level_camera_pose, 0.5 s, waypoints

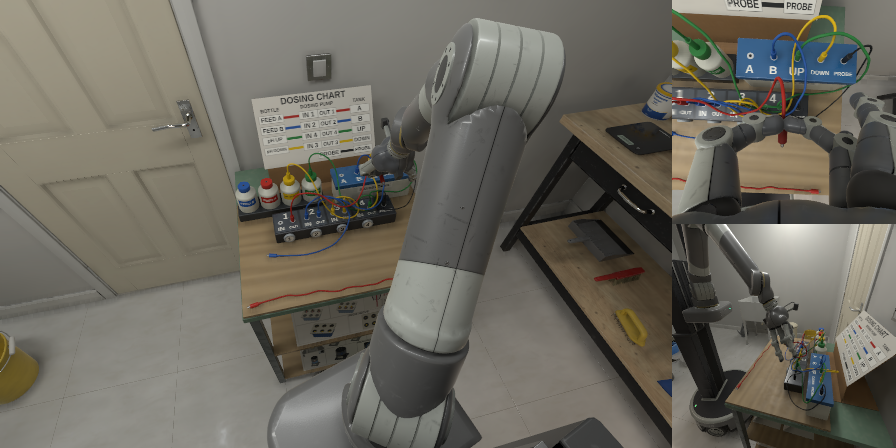R 134 662 752, -12 87 47, 97 1 23, 0, tips 0 -12 158, 30 94 176, 0 8 161, -30 95 176. Base. Head -28 50. Camera 1665, 0 77 64, 100 0 0
R534666438488587547597501523000t500500500i500500500m500500500r500500500 B500500500 E500500

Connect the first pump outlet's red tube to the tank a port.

R524666450515564575598502479000t500515490i500501500m500475482
